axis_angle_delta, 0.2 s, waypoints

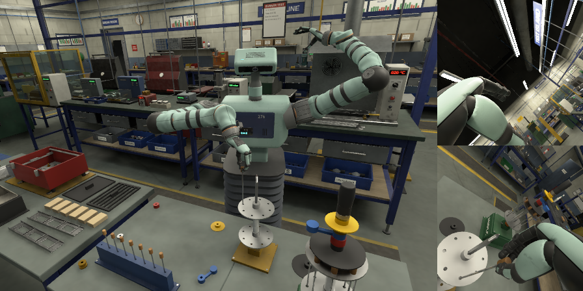R 425 -19 390, 4 -2 -100, 71 71 2, 6, tips 13 29 104, 20 46 105, 6 49 106. L -153 209 791, -39 -78 -50, 25 43 -87, 81, tips 13 10 103, 18 -89 104, 3 -90 105. Base. Camera 1212 62 812, -90 -19 -39, -19 98 -4

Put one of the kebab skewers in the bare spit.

right position: 0.0 0.0 -1.3; gripper: 0.0; thumb: 0.0 0.4 -0.1; index: 0.0 -0.1 0.0; middle: 0.0 -0.2 -0.1
left position: 0.0 0.0 0.0; thumb: 0.0 0.0 0.0; index: 0.0 0.0 0.0
base: 0.0 0.0 0.0
